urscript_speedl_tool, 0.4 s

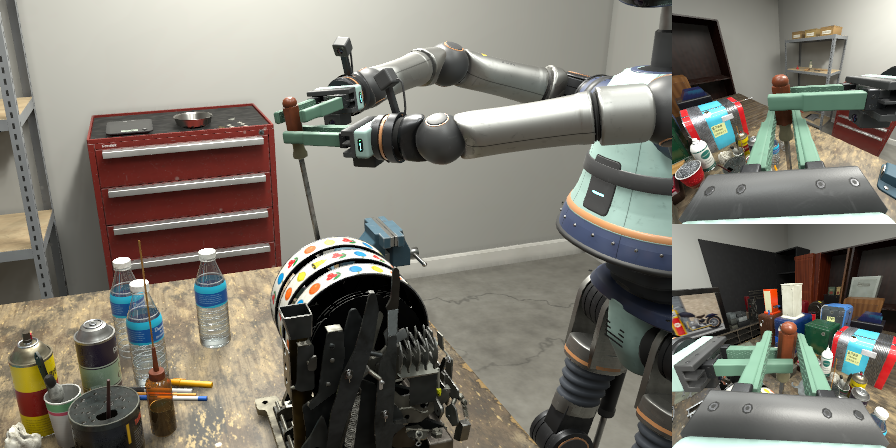R -67 210 1012, -52 2 -86, -85 14 52, 35. L -63 239 1014, -87 7 49, 49 -6 87, 22. Camera 1540, -1 35 94, 100 2 0

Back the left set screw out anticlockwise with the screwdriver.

speedl(in_tool([0.004, 0.001, -0.003, -0.45, 0.00, -0.01]), a=5) # right
rq_move(144) # right
speedl(in_tool([0.004, 0.005, 0.000, 0.45, 0.01, 0.04]), a=5) # left
rq_move(255) # left
